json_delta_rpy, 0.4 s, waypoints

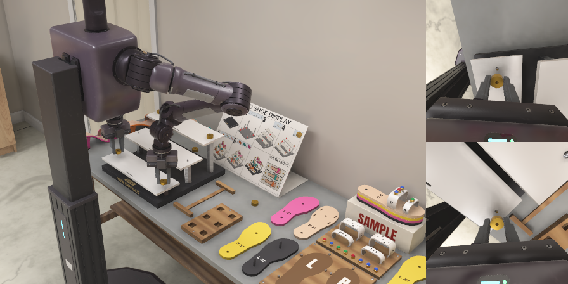R 188 -138 97, 0 0 -100, 74 -68 0, 27. L 192 176 98, 0 0 -100, 99 -17 1, 25. Base. Camera -744 -1402 1106, 60 64 -48, 73 -68 1

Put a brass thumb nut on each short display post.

{"right": {"position": {"x": 7.9, "y": 7.9, "z": -6.7}, "rotation": {"roll": -0.3, "pitch": -0.4, "yaw": 0.5}, "grip": 0.00}, "left": {"position": {"x": 1.5, "y": 11.4, "z": -6.3}, "rotation": {"roll": -0.4, "pitch": 0.3, "yaw": 0.5}, "grip": 0.00}}
